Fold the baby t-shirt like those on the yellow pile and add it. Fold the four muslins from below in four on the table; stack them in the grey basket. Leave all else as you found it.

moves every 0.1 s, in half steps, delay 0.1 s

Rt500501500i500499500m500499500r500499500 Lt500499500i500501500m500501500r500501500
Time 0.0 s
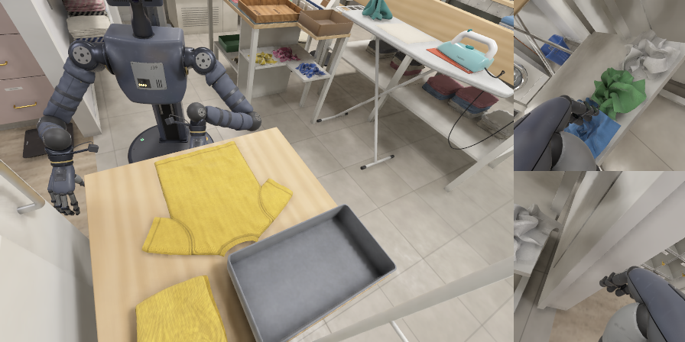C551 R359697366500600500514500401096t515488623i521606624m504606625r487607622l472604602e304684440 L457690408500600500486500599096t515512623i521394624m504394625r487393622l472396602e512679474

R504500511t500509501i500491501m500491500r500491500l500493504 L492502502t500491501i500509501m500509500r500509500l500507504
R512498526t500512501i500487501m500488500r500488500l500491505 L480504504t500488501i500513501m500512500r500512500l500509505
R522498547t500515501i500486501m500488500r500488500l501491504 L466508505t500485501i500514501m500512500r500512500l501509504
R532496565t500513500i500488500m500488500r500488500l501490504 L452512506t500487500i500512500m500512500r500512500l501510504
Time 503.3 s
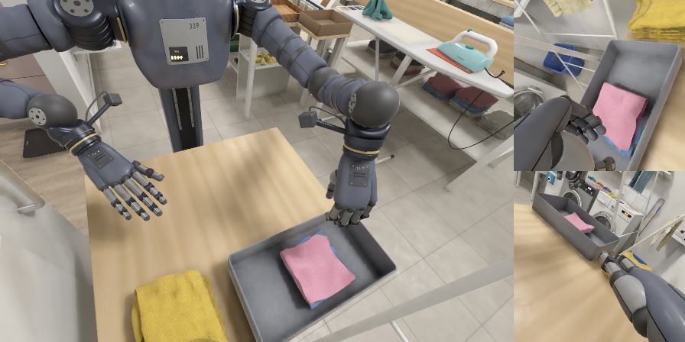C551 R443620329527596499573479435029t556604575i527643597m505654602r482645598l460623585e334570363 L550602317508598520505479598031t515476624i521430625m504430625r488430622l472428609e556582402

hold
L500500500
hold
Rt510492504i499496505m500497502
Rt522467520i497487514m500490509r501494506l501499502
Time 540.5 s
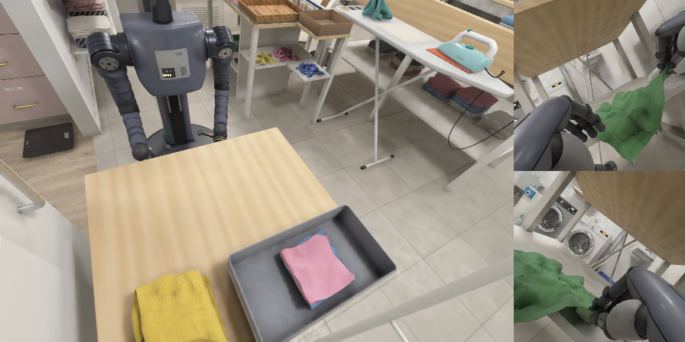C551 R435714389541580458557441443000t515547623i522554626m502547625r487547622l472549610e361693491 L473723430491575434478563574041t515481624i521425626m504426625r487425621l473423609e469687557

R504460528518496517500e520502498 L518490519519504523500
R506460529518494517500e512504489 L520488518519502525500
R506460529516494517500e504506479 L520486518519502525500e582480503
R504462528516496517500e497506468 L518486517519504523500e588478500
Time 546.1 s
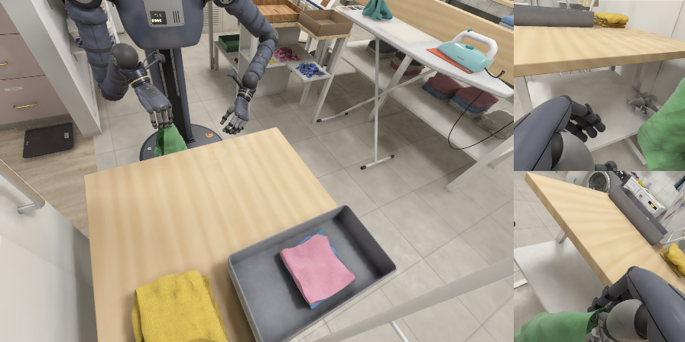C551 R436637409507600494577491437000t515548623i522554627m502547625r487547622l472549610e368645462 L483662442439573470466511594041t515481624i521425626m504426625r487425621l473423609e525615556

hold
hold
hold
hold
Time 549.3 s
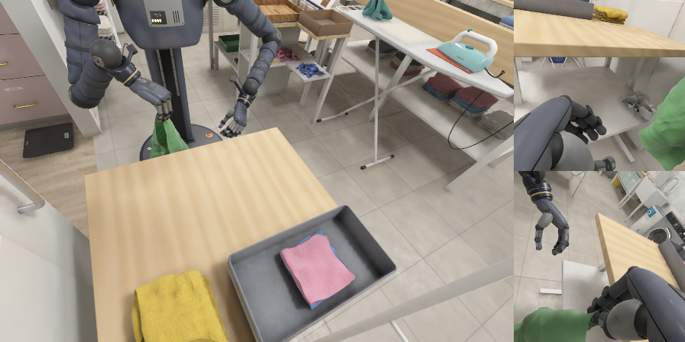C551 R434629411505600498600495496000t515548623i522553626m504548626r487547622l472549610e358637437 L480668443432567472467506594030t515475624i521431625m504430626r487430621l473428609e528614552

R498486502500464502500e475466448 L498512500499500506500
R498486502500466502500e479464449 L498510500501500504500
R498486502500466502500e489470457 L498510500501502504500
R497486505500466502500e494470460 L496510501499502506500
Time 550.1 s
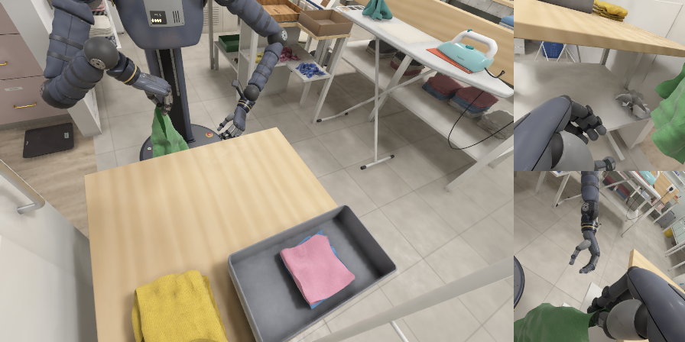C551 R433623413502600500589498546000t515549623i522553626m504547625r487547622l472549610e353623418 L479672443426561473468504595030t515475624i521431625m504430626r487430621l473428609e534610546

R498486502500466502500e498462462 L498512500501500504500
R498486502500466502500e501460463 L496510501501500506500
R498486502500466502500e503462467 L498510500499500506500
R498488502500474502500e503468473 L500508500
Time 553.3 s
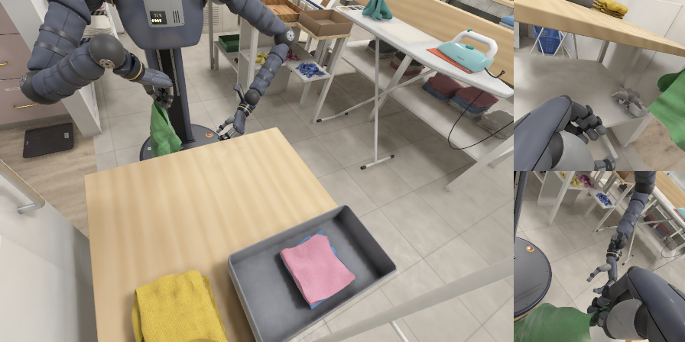C551 R433619413500600500566500575000t515549623i523554627m504547625r487547622l472549610e353611406 L478675443423558474469502595030t515475624i521431625m504430626r487430621l473428609e541605536

hold
hold
hold
hold
hold
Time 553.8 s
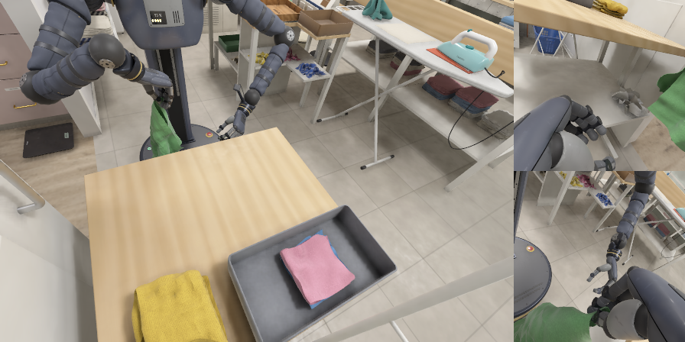C551 R433619413500600500566500575000t515549623i523554627m504547625r487547622l472549610e353610406 L478675443423558474469502595030t515475624i521431625m504430626r487430621l473428609e541605536

hold
hold
hold
hold
R500500500500494500500 L499498496500502500500
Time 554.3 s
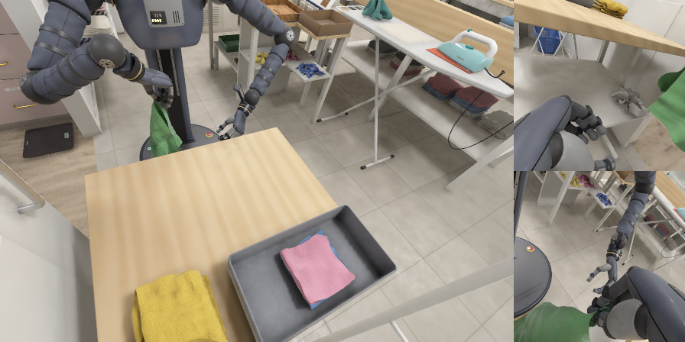C551 R433619413500600500566500575000t515549623i523554627m504547625r487547622l472549610e353610406 L478675443423558474469502595030t515475624i521431625m504430626r487430621l473428609e541605536

R500500502500486500500e500486490 L498498492500506500500
R498498502500476500500e501476484 L498496488500512500500
R498498502500470500500 L499496486500516498500
R498498502500468500500e513478483 L499494486500516498500
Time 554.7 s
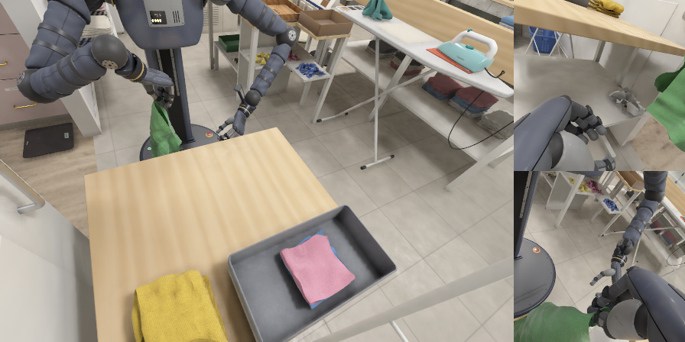C551 R432619414500600500559500581000t515549623i523554627m504547625r487547622l472549610e354608404 L477675442421557477474502596030t515475624i521431625m504430626r487430621l473428609e543603531

R498498502500468500500e510472480 L499494486502518498500
R498496502500468500500e508466478 L499494486502518498500
R498498502502468500500e510468480 L499494486500516498500
R498498502500468500500e510468482 L497496486500516498500
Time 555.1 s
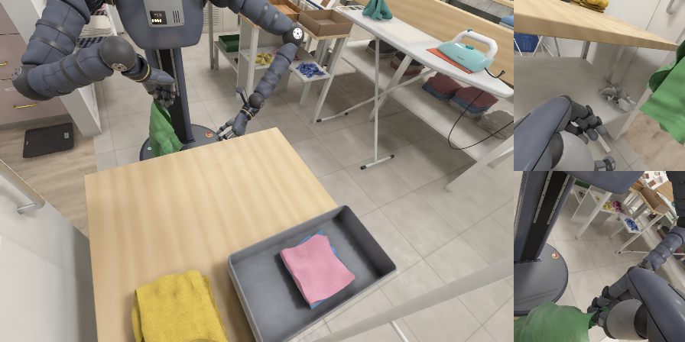C551 R432618414500600500538500593000t515549623i523553626m504547625r487547622l472549610e356602400 L477674439420559488486502599030t515475624i521431625m504430626r487430621l473428609e547596518

R497498505500468500500e512466481 L499496486502518498500
R499498504500468500500e515468483 L499494486500518498500
R498498502500468500500e517470484 L499494486500516498500
R499498504500468500500e517468484 L497494486500516498500
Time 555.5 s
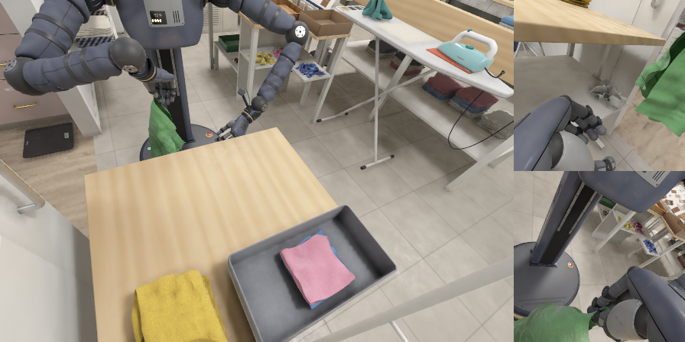C551 R432618415500600500515500599000t515550622i523553626m504547625r487547622l472549610e359595396 L477673437420560498499502600030t515475624i521431625m504430626r487430621l473428609e549590506

R498498502500468500500e518470486 L499494486501516496500
R498498502500474500500e514474489 L500496490502514498500
R498498502500484500500 L500496492500510498500
R500498500500492500500
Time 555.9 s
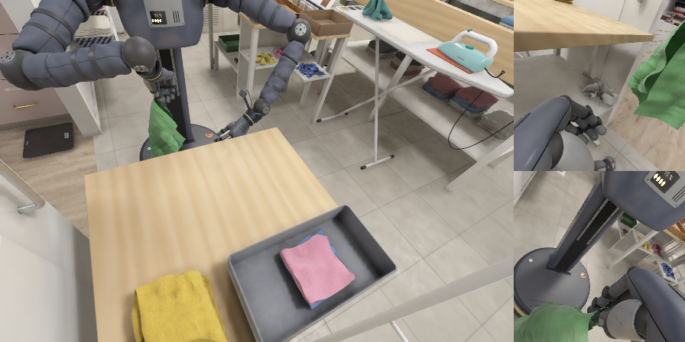C551 R432618416500600500494500600000t514550622i523553626m504547625r487547622l472549610e362589393 L477672434421561506509502600030t515475624i521431625m504430626r487430621l473428609e548585496

hold
R500500500
hold
hold
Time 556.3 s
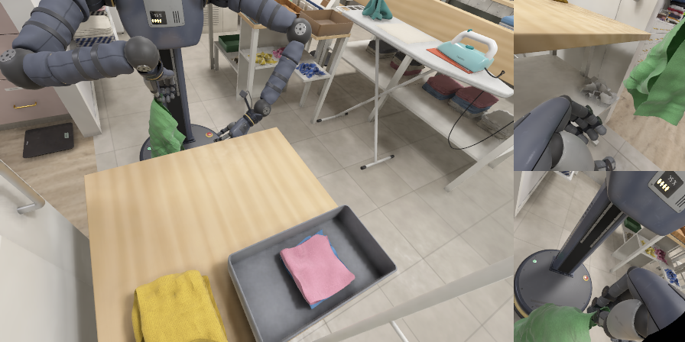C551 R432618416500600500489500599000t515550622i523553626m504547625r487547622l472549610e363589393 L477672434422562508512502599030t515475624i521431625m504430626r487430621l473428609e547584495

hold
hold
hold
hold
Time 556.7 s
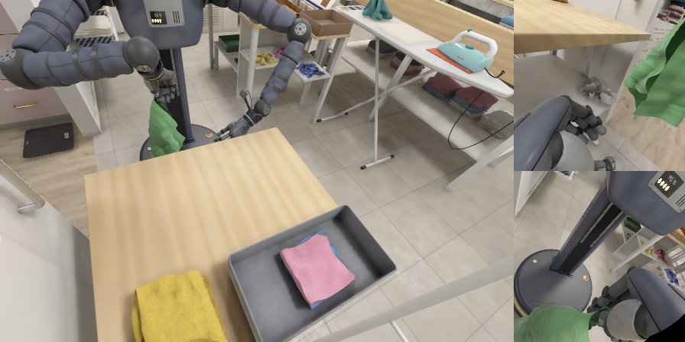C551 R432618416500600500489500599000t515550622i523553626m504547625r487547622l472549610e363589393 L477672434422562508512502599030t515475624i521431625m504430626r487430621l473428609e547584495

hold
hold
hold
hold
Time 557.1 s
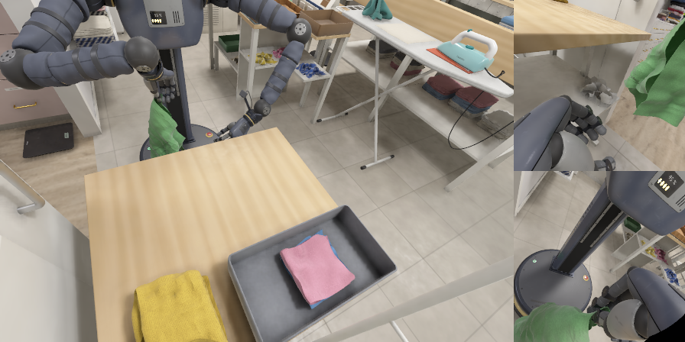C551 R432618416500600500489500599000t515550622i523553626m504547625r487547622l472549610e363589393 L477672434422562508512502599030t515475624i521431625m504430626r487430621l473428609e547584495

hold
hold
hold
L491498486500502502500
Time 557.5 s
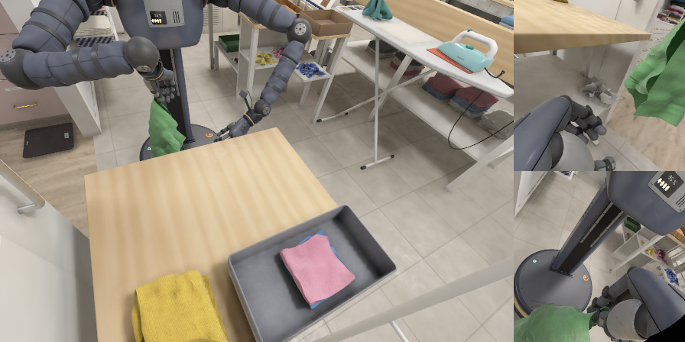C551 R432618416500600500489500599000t515550622i523553626m504547625r487547622l472549610e363589393 L477672434422562508512502599030t515475624i521431625m504430626r487430621l473428609e547584495

L479496468501504504500
L468496454503504504500
L460496447503504505500
L455496450501506506500
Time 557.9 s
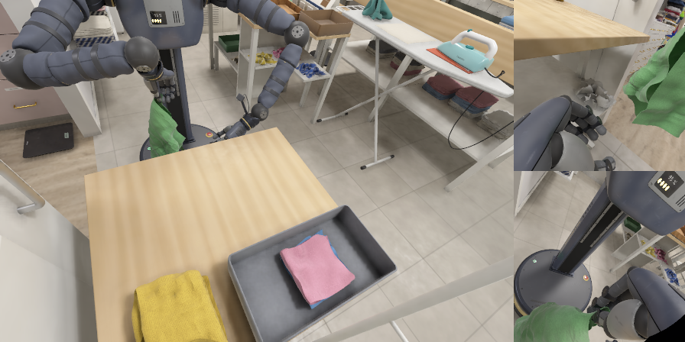C551 R432618416500600500489500599000t515550622i523553626m504547625r487547622l472549610e363589393 L472671427420560511514501599030t515475624i521431625m504430626r487430621l473428609e545584488

L452498457501506506500
L454498465503506505500
L455500470503506505500
L456500474501506506500
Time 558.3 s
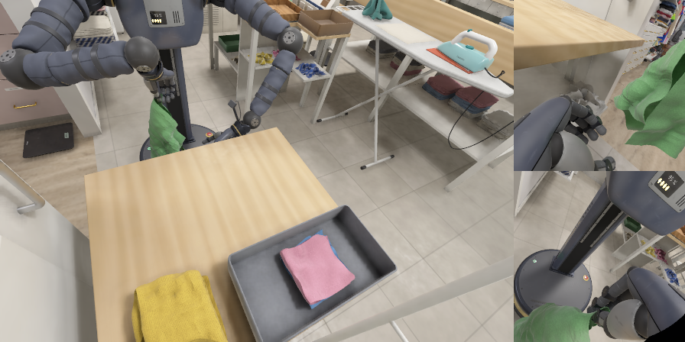C551 R432618416500600500489500599000t515550622i523553626m504547625r487547622l472549610e363589393 L462670418418555516519500598030t515475624i521431625m504430626r487430621l473428609e538586477

L455504479501504506500
L453512491501504506500e474532485
L454522505501502506500
L462526512501502504500
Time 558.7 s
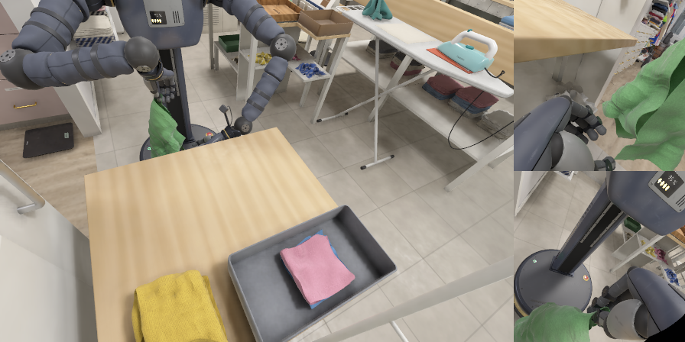C551 R431618416500600500489500599000t515550622i523553626m504547625r487547622l472549610e363589393 L452672415417551520523500597030t515475624i521431625m504430626r487430621l473428609e532590471

L474520512
L485510507500500502500
hold
hold
